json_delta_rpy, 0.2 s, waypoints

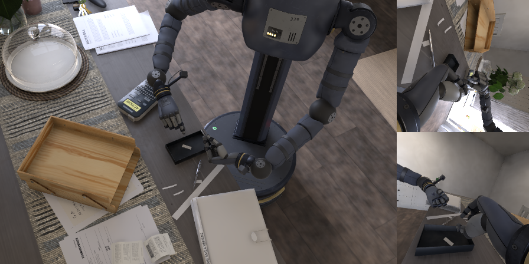R 384 -259 101, 38 58 -72, 77 23 60, 7, tips 15 31 124, 15 63 125, 6 44 74, -10 40 66, -22 39 60. L 415 -162 130, -61 -74 30, -39 60 69, 0, tips 15 -41 124, 17 -51 126, 7 -44 64, -10 -43 57, -22 -42 52. Camera 1285 -43 1433, -56 -10 -82, -26 96 7

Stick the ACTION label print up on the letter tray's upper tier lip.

{"right": {"position": {"x": 1.7, "y": 5.6, "z": 11.6}, "rotation": {"roll": -2.3, "pitch": -7.5, "yaw": 5.2}, "grip": 0.07, "thumb": {"thumb_x": 0.1, "thumb_y": -0.2, "thumb_z": 0.0}, "index": {"index_x": 0.3, "index_y": -0.9, "index_z": -0.1}, "middle": {"middle_x": -0.1, "middle_y": -0.4, "middle_z": -0.4}, "ring": {"ring_x": 0.0, "ring_y": -0.4, "ring_z": -0.5}, "little": {"little_x": 0.1, "little_y": 0.0, "little_z": 0.0}}, "left": {"position": {"x": 0.0, "y": 0.0, "z": -0.1}, "thumb": {"thumb_x": 1.8, "thumb_y": -8.5, "thumb_z": -2.7}, "index": {"index_x": 0.7, "index_y": 5.7, "index_z": -1.7}, "middle": {"middle_x": 0.0, "middle_y": 0.0, "middle_z": 0.1}, "ring": {"ring_x": -0.2, "ring_y": -0.4, "ring_z": -0.3}, "little": {"little_x": 0.4, "little_y": 0.0, "little_z": 0.1}}}
